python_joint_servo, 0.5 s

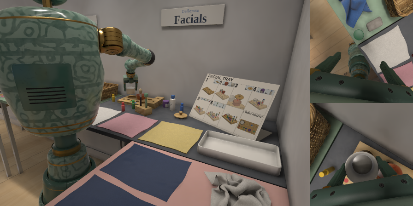R joints 70 50 -79 69 91 -70 42, 594 -399 91, 30 0 -95, -1 -100 0, 79. L joints 96 25 -94 122 121 -104 130, 344 59 228, 0 0 -100, 0 -100 0, 110. Torso joints 374. Base. Camera -855 -193 448, 91 -26 -31, -27 -96 1
right.servo_j([1.226, 0.869, -1.384, 1.202, 1.583, -1.228, 0.728])
right.gripper.move(0.079)
left.servo_j([1.675, 0.439, -1.646, 2.128, 2.114, -1.821, 2.262])
left.gripper.move(0.110)
torso.move(0.374)
base.move(0.000, 0.000, 0.000)

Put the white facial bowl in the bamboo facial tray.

right.servo_j([1.185, 0.821, -1.370, 1.081, 1.569, -1.153, 0.622])
right.gripper.move(0.074)
